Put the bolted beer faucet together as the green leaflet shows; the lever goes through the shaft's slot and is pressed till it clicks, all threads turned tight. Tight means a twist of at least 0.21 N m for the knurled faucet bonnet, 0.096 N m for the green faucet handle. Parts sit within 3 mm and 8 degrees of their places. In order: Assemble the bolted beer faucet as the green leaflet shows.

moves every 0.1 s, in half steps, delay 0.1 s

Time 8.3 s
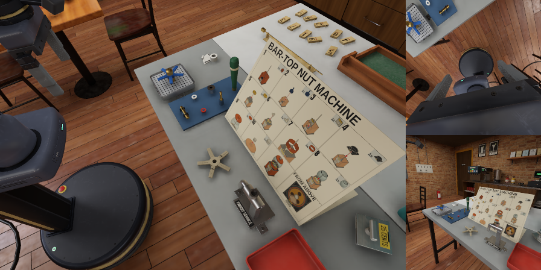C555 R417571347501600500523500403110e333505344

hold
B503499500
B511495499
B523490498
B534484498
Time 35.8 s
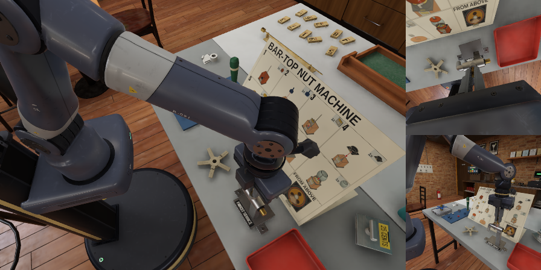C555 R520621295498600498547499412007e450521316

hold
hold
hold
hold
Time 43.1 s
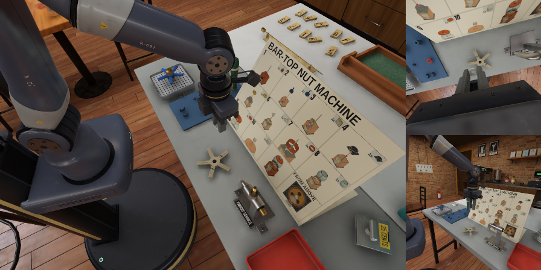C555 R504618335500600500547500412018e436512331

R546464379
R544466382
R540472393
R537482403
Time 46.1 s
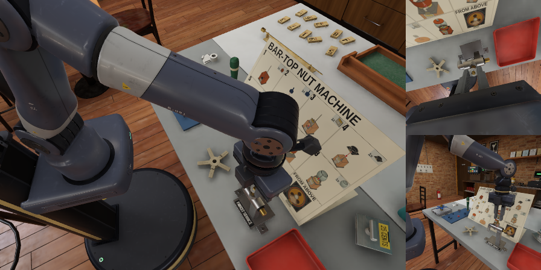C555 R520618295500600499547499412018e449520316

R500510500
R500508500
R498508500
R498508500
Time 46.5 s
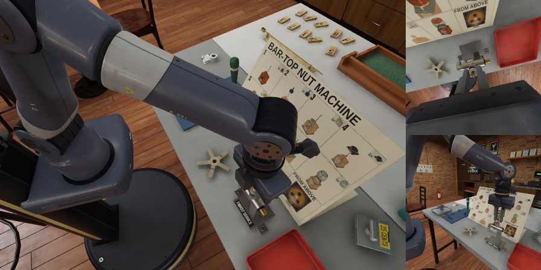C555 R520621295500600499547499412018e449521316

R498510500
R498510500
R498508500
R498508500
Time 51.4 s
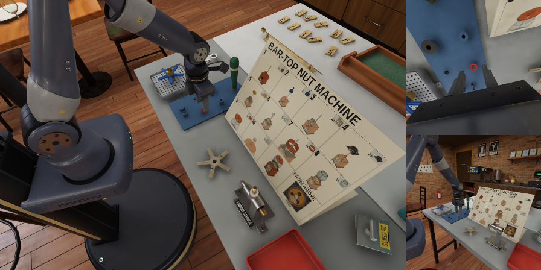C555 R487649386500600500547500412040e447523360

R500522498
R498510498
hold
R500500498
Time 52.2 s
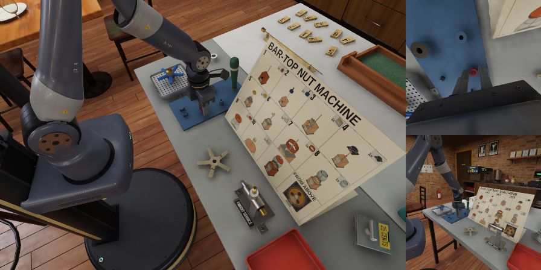C555 R487654386500600500547500412019e449525361

hold
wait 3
R500476498
R499452496
R503434483
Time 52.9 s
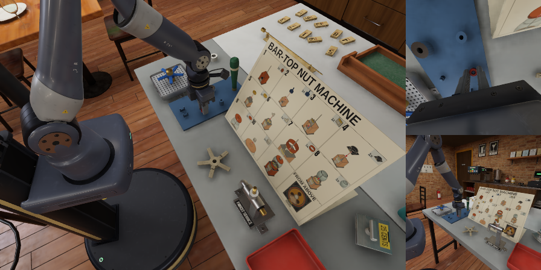C555 R488650386500600500547500412018e446522359

R511430466
R521434438
R530442410
R536450391500500500500
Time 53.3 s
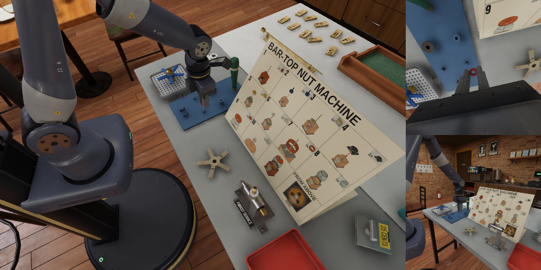C555 R491636376500600500547500412018e439515348

R539456387
R541458384
R540458382
R539460385
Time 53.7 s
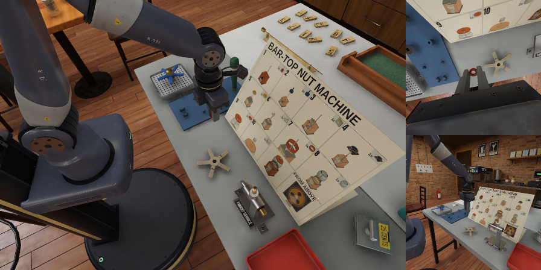C555 R500626351500600501547500412018e437513337

R541460384
R542458382
R541458384
R541460384500500500500
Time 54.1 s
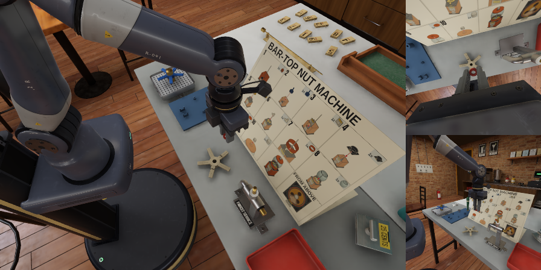C555 R509617326500600500547500412018e438513328

R539462387
R535468397
R529478412
R522498434
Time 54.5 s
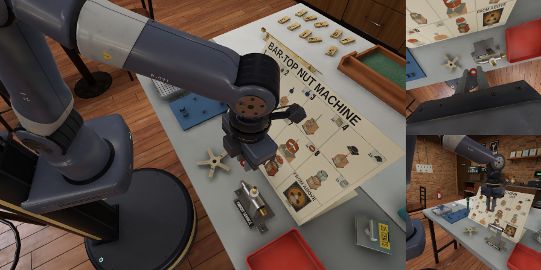C555 R517610303500600501547500412018e443516319

R515516455
R509522478
R503518493
R498512500
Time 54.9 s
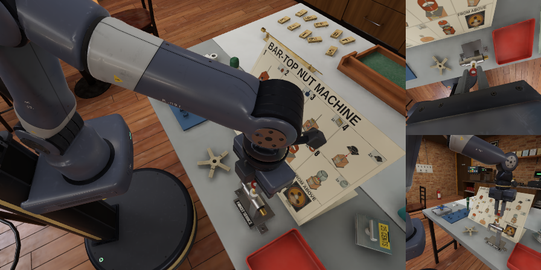C555 R520613295500600500547500412018e447519316

hold
hold
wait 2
R498502500
R498506500
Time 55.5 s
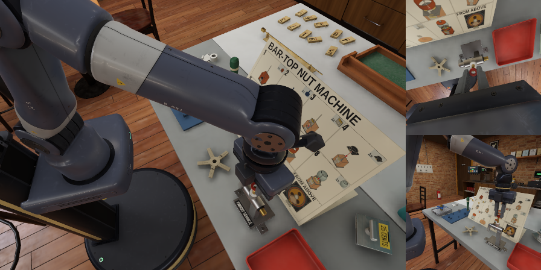C555 R520614295500600500547500412018e447519316

R498508500
R500508500
R500508500
R498508500
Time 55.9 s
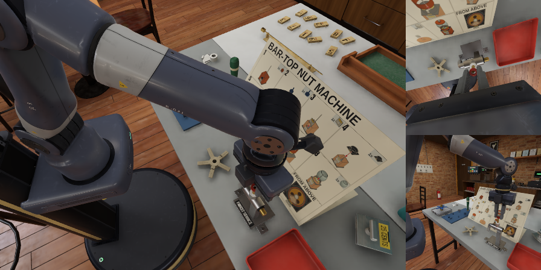C555 R520616295500600500547500412018e448520316

R498510500
R498510498
R498510498
R498508500
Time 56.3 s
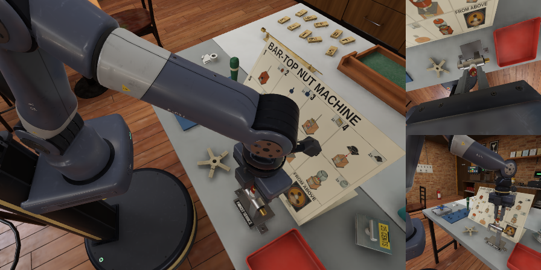C555 R520618295500600500547500412018e449520316

R500508500
R498510500
R498510500
R498508500
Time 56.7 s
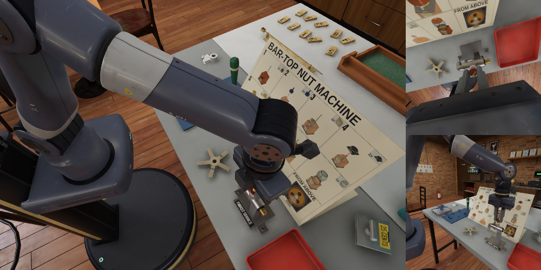C555 R520621295500600500547500412018e449521315

R500508500
R498510500
R498510500
R498498500
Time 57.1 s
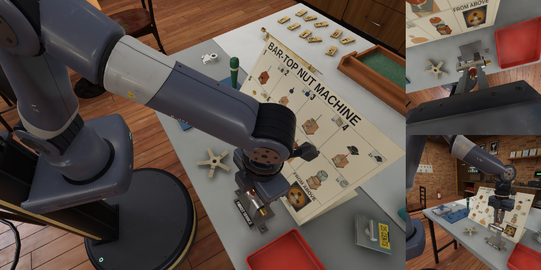C555 R520622295501600500547500412018e450521315

hold
hold
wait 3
R498500500500500500510
hold
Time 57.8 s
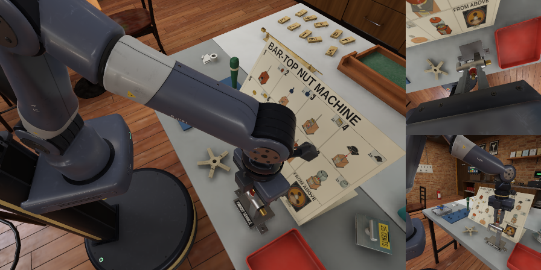C555 R520622295500600500547500412020e450521315

hold
hold
hold
hold
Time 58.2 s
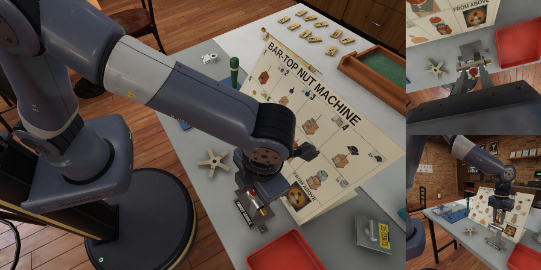C555 R520622295500600500547500412028e450521315

R500474500
R500450500
R499432504
R496430511500502500522
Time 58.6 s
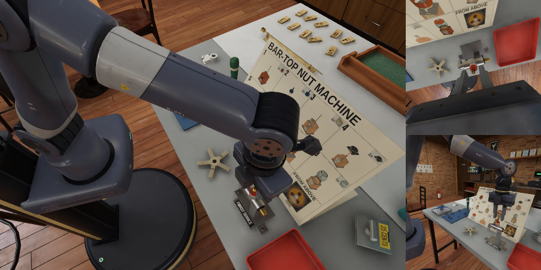C555 R520613295500600500547500412028e447519316

R491446534
R487470561500504500500
R482496592500508500500
R477518611500508500500
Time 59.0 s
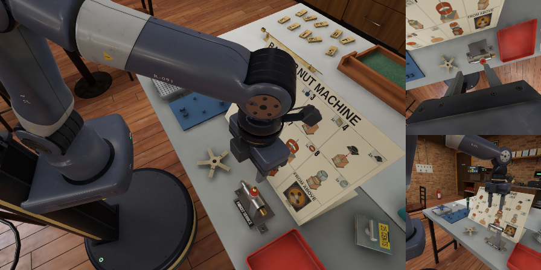C555 R517606308500600500543500410050e441515322

R473530622500508500500
R473534624500510500500
R473534624500510500500
R473534624500510500500
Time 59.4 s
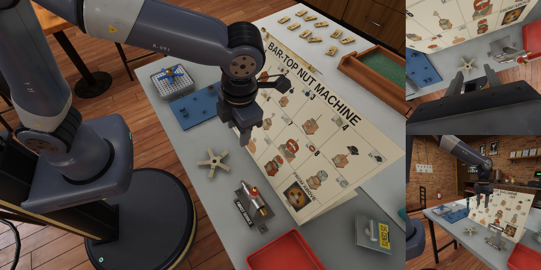C555 R512613335500600499537499407050e438513332

R475534621502510500500
R473534624502508500500
R473534624502508500500
R475534623502510500500
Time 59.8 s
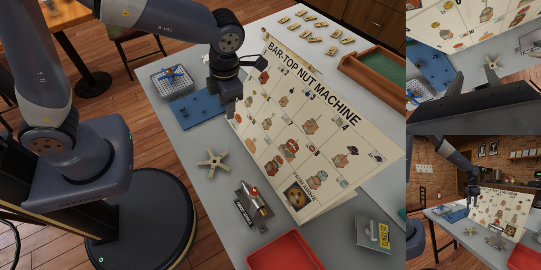C555 R506621362500600499531499405050e439514342

R475536623500510500500
R475534621500510500500
R473534624502508500500
R476534619502508500500
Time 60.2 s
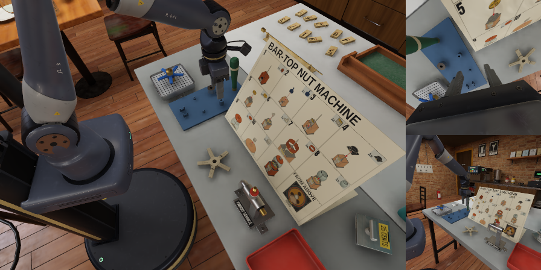C555 R500629389500600499524499403050e442519355

R477542613502508500500
R479550600502508500500
R486556567502506500500
R493556535
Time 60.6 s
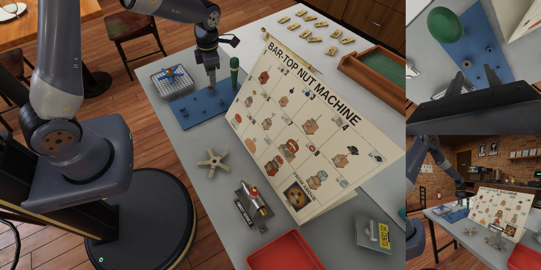C555 R495639410500600499518499402050e446527368

R498544514
R499528504
R498512498
hold
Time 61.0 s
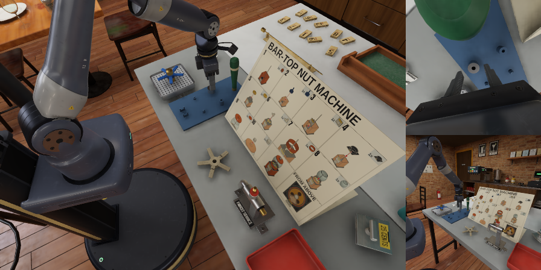C555 R495646412500600500518500402050e448530372

hold
hold
R500500498
R500502498
R500512498
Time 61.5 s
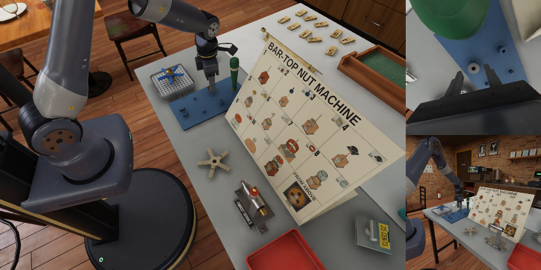C555 R495647412500600500518500402050e448531372

R497522496
R497528496
R498528498
R498520498
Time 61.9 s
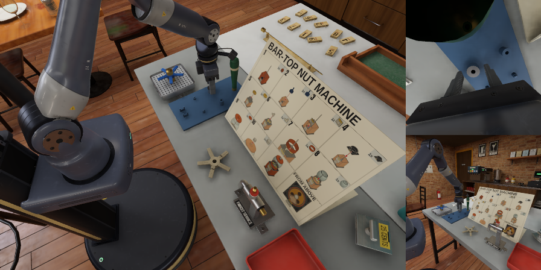C555 R495652412500600500518500402050e451533373

R500512498
R500504498
hold
R498498498500500500460
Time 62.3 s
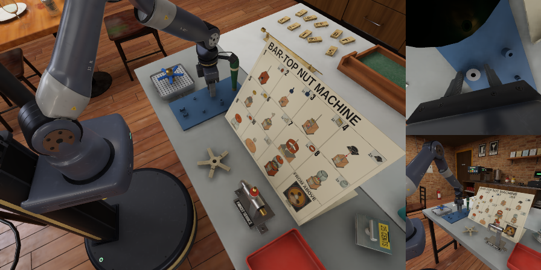C555 R495654412500600500518500402050e451534374

R500498498500500500460
R500498498500500500460
R500498498500500500462
hold
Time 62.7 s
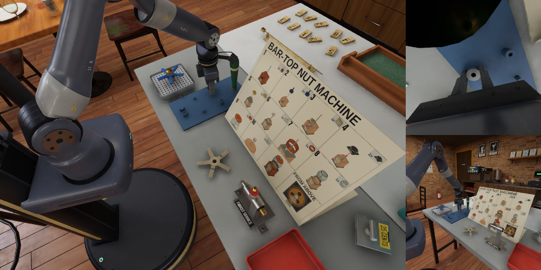C555 R495654412500600499518499402029e451534374

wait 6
R499498496
hold
hold
hold
R498474498
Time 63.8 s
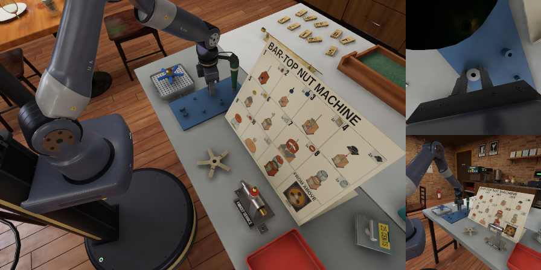C555 R495654412500600499518499402028e451534374

R499450496
R500432490500494500500
R504428477500486500500
R510430450500470500500
